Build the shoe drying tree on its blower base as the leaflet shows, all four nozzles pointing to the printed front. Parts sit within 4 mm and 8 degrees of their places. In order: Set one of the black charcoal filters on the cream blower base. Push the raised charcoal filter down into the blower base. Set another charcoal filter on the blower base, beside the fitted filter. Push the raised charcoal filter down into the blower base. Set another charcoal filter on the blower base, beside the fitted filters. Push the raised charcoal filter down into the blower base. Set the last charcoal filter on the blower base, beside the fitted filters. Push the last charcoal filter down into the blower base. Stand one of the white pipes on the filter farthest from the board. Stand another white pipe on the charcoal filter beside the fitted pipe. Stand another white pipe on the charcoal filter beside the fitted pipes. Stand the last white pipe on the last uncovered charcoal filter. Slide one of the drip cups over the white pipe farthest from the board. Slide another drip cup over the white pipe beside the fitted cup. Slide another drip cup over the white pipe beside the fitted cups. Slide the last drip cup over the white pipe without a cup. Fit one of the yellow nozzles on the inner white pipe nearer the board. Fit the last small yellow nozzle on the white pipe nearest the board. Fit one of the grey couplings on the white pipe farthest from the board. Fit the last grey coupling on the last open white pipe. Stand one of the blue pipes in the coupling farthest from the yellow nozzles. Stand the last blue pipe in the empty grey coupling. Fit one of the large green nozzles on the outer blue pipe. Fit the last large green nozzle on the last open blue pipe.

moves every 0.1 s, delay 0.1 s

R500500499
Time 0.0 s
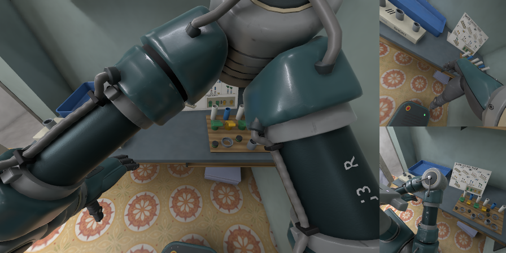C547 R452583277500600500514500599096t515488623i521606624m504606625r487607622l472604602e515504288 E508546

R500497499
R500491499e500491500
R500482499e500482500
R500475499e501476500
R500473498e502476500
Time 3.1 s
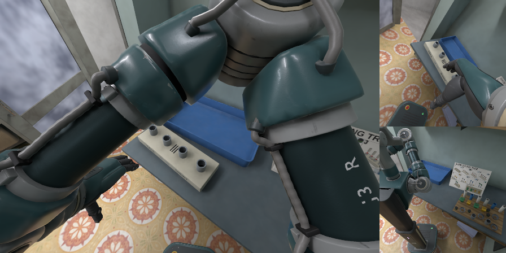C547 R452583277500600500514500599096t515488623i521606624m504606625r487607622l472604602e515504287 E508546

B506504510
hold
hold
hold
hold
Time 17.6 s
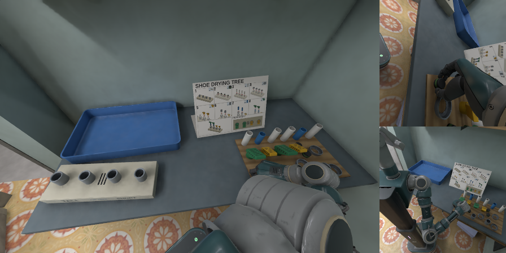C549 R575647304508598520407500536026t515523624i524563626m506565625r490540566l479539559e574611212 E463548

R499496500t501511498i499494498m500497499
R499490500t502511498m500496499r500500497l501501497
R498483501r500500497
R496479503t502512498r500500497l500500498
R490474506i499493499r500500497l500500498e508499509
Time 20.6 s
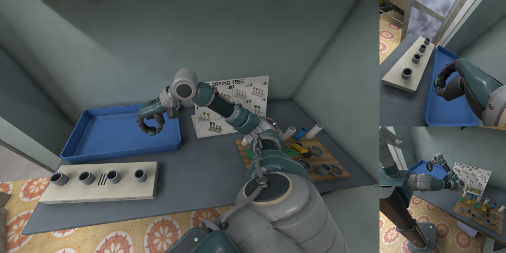C549 R461594329489599496401489508024t515525624i524563626m506564625r490543556l478542551e562591320 E463548

R443491482504503498500
R443492482505504498500
R444493481505505497500
R444494480505506497500
R444494479505506497500
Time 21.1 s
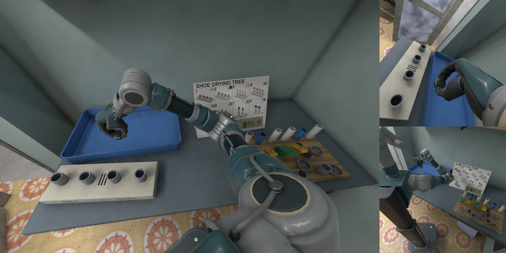C549 R430591320494600505401493516024t515525624i524563626m506564625r490543556l478542551e522590327 E463548

R444495479506506497500
R445495479506506496500
R445495478505505496500
R445495477505505497500e448473488
R445495478505505497500e450470485
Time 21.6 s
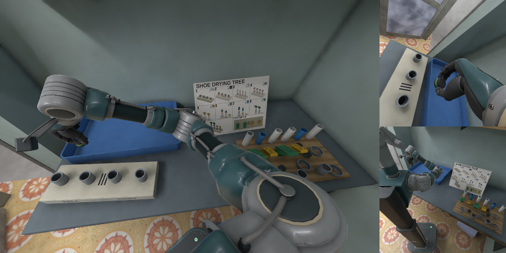C549 R405589312501599513403498524024t515525624i524563626m506564625r490543556l478542551e497584323 E463548

R446495479505505498500e451472479
R445497479503503498500e453472475
R445500479503503499500e459464476
R449506481502502499500e465461477
R456513483e471464478
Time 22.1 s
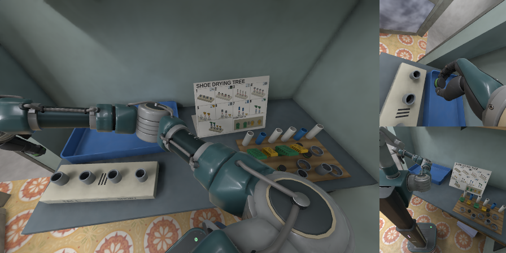C549 R376588301507598520405501531024t515525624i524563626m506564625r490543556l478542551e470564311 E463548

R468522488e481478483
R479526492e489487489
R490526496e494492495
R497521499e498497499
R501512499e500499501
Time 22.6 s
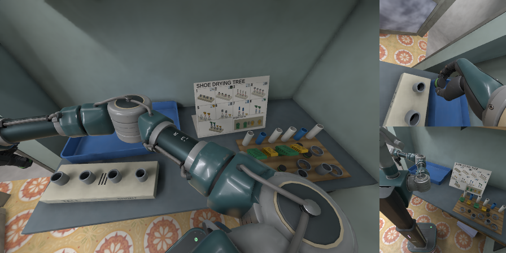C549 R365598298507598520405501531024t515525624i524563626m506564625r490543556l478542551e464556305 E463548

hold
R501500499
R501500500500501500500
hold
hold
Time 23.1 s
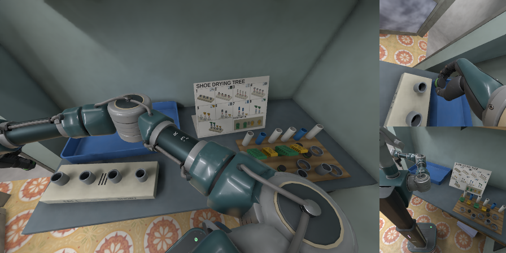C549 R365601298507598519405500532024t515525624i524563626m506564625r490543556l478542551e464556306 E463548

R501501498
R501508498e499509499
R501517499e499518500
R501525500e500526500
R500527500e500527500
R501528499e499528499
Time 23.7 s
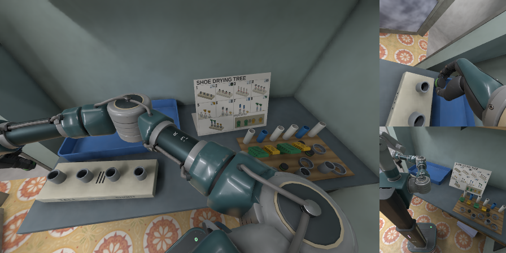C549 R365601298507598519405500532024t515525624i524563626m506564625r490543556l478542551e464556306 E463548

R501525498e499525499
R501519499e500522500
R500510499e500515499
Re500507499
R501499499
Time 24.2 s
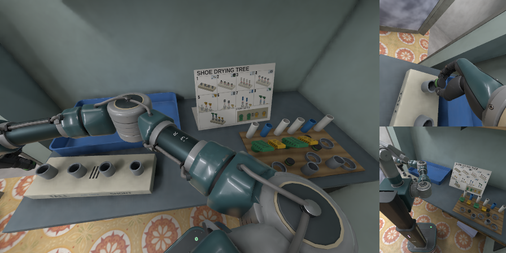C549 R365601298507598519405500532024t515525624i524563626m506564625r490543556l478542551e464556305 E463548

hold
hold
hold
R502505501500500501500
R504509503499500501500
R504512504499500501500
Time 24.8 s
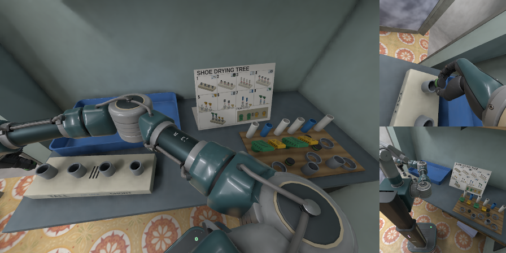C549 R366603299506598519405500532024t515525624i524563626m506564625r490543556l478542551e465558307 E463548

R503511504499500501500t503515497
R502512502
R502512501499500501500
R501510500
R501508499
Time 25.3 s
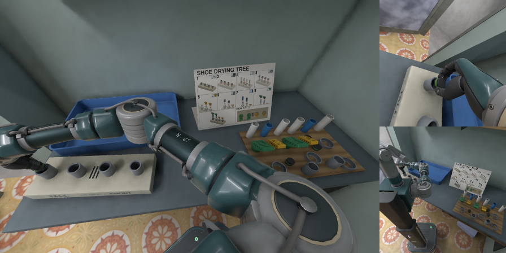C549 R367609300505598517405499532024t516525624i524563626m506564625r490543556l478542551e467561308 E463548

R501506499
R501506499
R500504500
R500503500
hold
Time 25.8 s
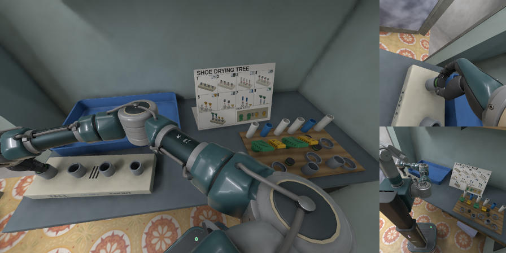C549 R366611300504598517405499532024t516524624i524563625m506564625r490543556l478542551e467563308 E463548

R501502499t501515497i499492498m499496499
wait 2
Rt501507498i500496499m500498499
Rt500499500i500499500m501500500
Rt500499500i500501500m501501500
Rt500498500i499502500m500501500
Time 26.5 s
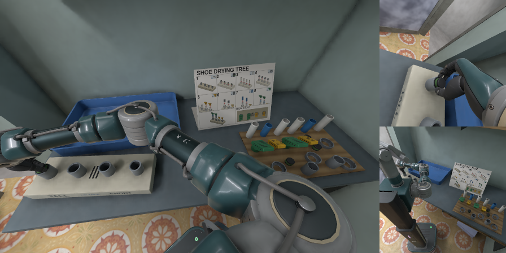C549 R366611300504598517405498532025t516524624i524564626m506565625r490543556l478542551e467563308 E463548

Rt500498500i499502500m500502500
Rt501497500i500503500m500503500
Rt500493500i500512500m500509500r500500503l500499503
Rt500489500i500520499m500514500r500499504
Rt499485500i500525498m500517500r500498507l501498506
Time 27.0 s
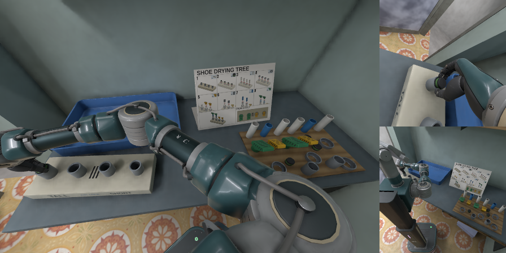C549 R366612300505598517405499532039t516518625i524572626m506572625r490542557l478541552e467563308 E463548

Rt499489500i500513500m500513500l500499503
Rt500495500i500504501r500500503l500500503
Ri500498501r500500502l500500502
R500493499499500501500i500498500r500500502
R499482500496500501500e501487503
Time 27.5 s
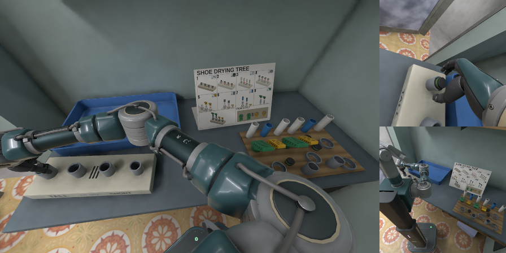C549 R367612300505598517405499532067t515506625i523589626m506587625r490541563l478540557e467563308 E463548

R493478504492500502500r500500502l501500501e500481502
R482483508490500503500e493488493
R477495509490500503500e489500486
R480507507492500502500l500499501e487507484
R488514504495500501500
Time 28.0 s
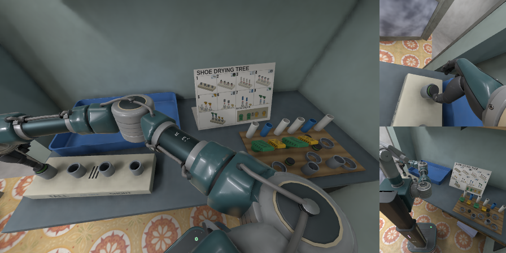C549 R359605303501600503405500532067t515506625i523588625m506588625r490541566l479540559e464559304 E463548

R496516501
R500516500
R501518499t500503500
R501520499t500503500
R501519500t500503500
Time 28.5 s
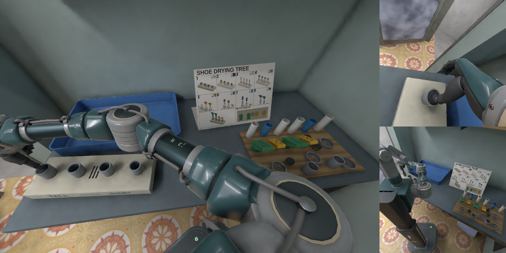C549 R357612303501600500405501532068t515504624i523588625m506588625r490541566l478539560e462563302 E463548

R501516500t500504500
R501513499
R501509499
Rt500504500
R501506500t500504500
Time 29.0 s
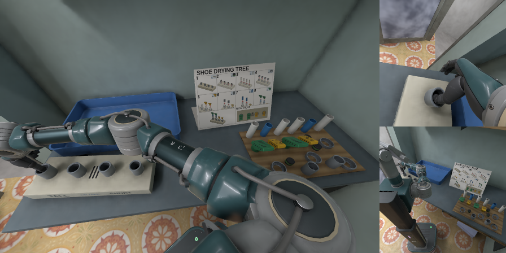C549 R357617303501600500405501532068t515505624i523588625m506588625r490541566l478539560e462565302 E463548

hold
Rt501504501
R500505500t501505501
R500501500e503497502
R501494500e503491503
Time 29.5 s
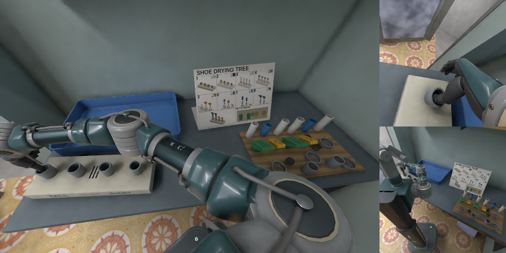C549 R357617303501600500405502532068t515505624i523588625m506588625r490541566l478539560e462565301 E463548

R501483500501500502500e503484503
R501473499t500501500e502478502
R501471498t500497500e500476500
R501476499e499477499
R501478499e499479499
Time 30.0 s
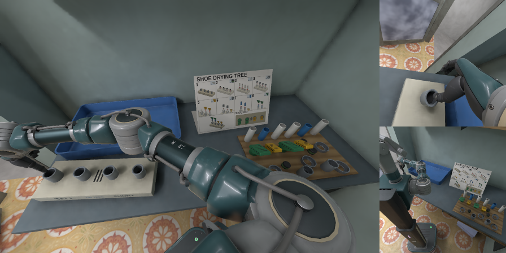C549 R357617303500600500405500532065t515507625i523588625m506588625r490541566l478539560e463564302 E463548

R501480499e499480499
R501480499e499481499
R501482499e499483498
R501483499e499483498
R501488499e499485497
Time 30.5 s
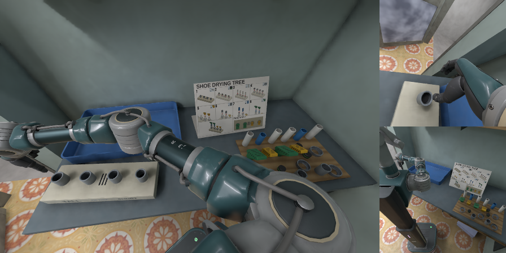C549 R357617303500600500405500532066t515507625i523588625m506588625r490541566l478539560e463565302 E463548

hold
hold
hold
hold
hold
hold
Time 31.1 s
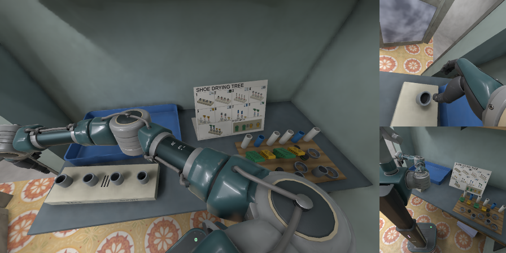C549 R357619303500600500405500532066t515507625i523588625m506588625r490541566l478539560e463565302 E463548

Re499507497
R501499499e500514495
Re499520492
R501499499e499521490
Re498521488
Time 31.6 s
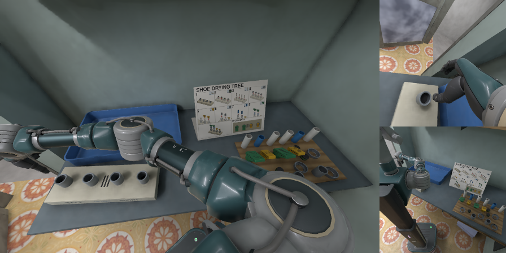C549 R357618303500600500405500532066t515507625i523588625m506588625r490541566l478539560e463570301 E463548

Re498519487
Re497518486
R501499499e497516485
Re497511489
hold
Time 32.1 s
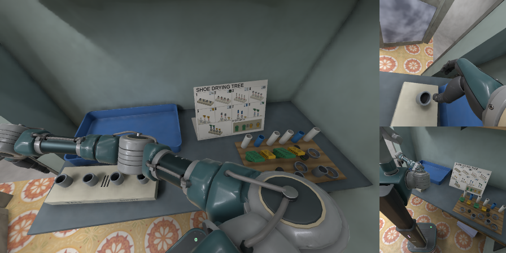C549 R357619303500600500405500532066t515507625i523588625m506588625r490541566l478539560e463580295 E463548

hold
hold
R516498507t500503500i500496500m500496500e513504517
R531497514500501501500t500508500i500490500m500495500e529507535
R547497522499504501500t500509500i500495500m500495500e541514542
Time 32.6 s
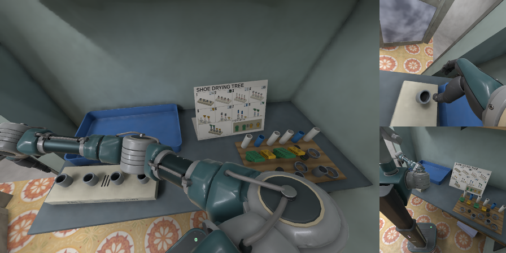C549 R363618306500600501405499532059t515509625i523584625m506584625r490541566l478539560e468583301 E463548

R553496524498506501500t500503500i500495500m500495500
R556497525497509502500t500503500i500497500m500495500
R556496525497511503500t500501500i500498500m500498500
R557497525497514503500t500507499i500496500m500497499r500500498l501501498
R557496525497516503500t500500499i500499500m500499500r500499500l501500500
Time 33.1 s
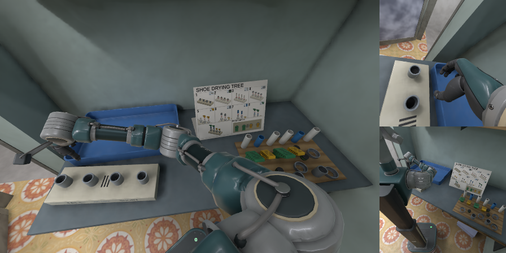C549 R389616318495600498412497547047t515516625i523578625m506579625r490541566l479539559e492593315 E463548

R556497525496518503500t500505499i500497499m500496499r500500499l500500499
R556497525495519503500t500498500i500501500m501500500r500500501l500500501e548511513
R555497525494520503500e548509510
R555496524494520504500e548508507
R554497523495520504500
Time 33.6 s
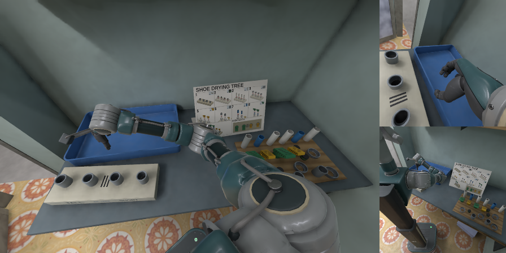C549 R416615331486599492432496573046t515517624i523577625m507578625r490540566l479539560e516600321 E463548

R554497523495520504500
R553497522494520503500
R554497522493519503500
R555498521493519503500
R557498522494519503500e550495496
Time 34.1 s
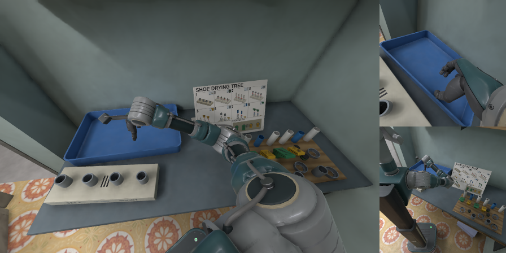C549 R443613342476597489461501592046t515516624i523578625m507578625r490540566l479539560e539602320 E463548

R557497521494519502500e550491495
R557497520494518502500
R557498519494516502500
R557498518495515501500
R558498517495514500500
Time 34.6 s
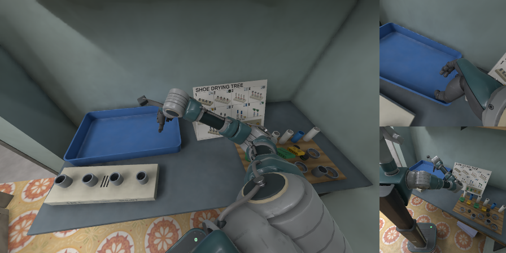C549 R471612353469594488490509599046t515516624i523578625m507578625r490540566l479539560e564596316 E463548

R558498516495514499500
R559499515495513499500e550467484
R559499513496511498500e549461482
R557499510497509498500e545459479
R553499508498508497500e533479476
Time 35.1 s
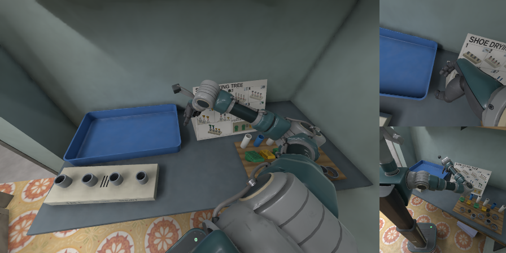C549 R500611360468594487510517598046t515516624i523578625m507578625r490540566l479539560e587580307 E463548

R554500505498507496500e524503470
R558501503498507496500e517521465
R561501501499506495500
R562502498500506494500
R562503495500505493500
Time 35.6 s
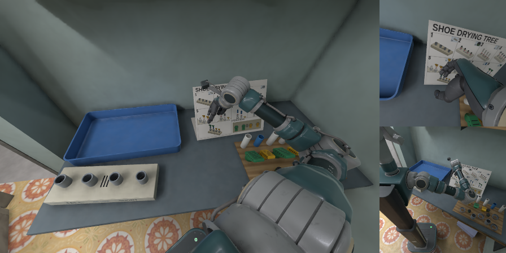C549 R526611362472595488521518596046t515516624i523578625m507578625r490540566l479539560e595584294 E463548

R561503492500504493500
R560504490501503493500
R560504489501503493500
R559504488502502492500
R559504486502502492500
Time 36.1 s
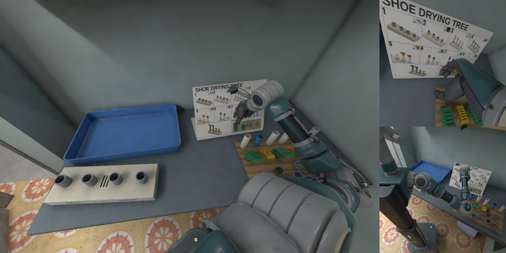C549 R556612359481598491528514595046t515516624i523578625m507578625r490540566l479539560e598594276 E463548

R558505485502503493500e504506464
R558505484502503494500e503504465
R557504484502503494500e502503466
R557504483503504494500
R556505482503504494500
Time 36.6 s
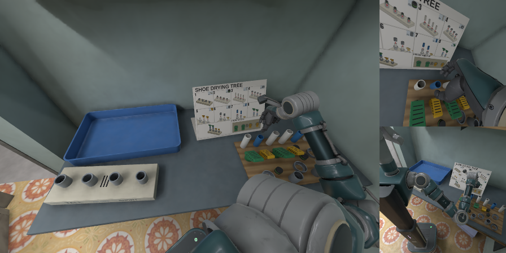C549 R586615353491600495534507594046t515516624i523578625m507578625r490540566l479539560e600598258 E463548

R556505481502503495500
R556505481502502496500
R556505482502502496500
R556507482
R555509482501501498500
